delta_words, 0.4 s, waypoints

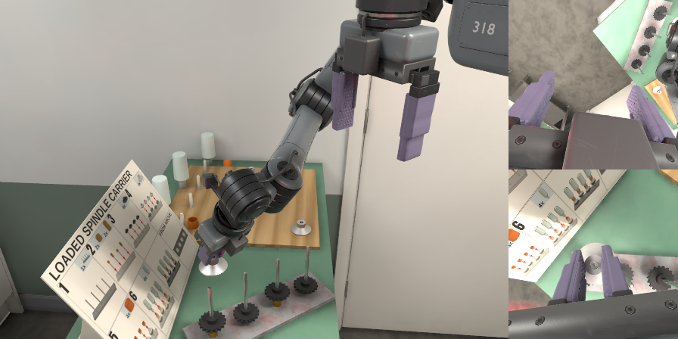R -93 542 658, -34 87 36, 73 0 69, 23. L 138 200 460, 0 100 0, -54 0 84, 94. Base. Camera 738, -1 47 88, 100 1 0

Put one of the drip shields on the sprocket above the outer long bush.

R left 4 down 10 near 41 ccw 2 close 11 L right 0 tipaway 0 B500500500
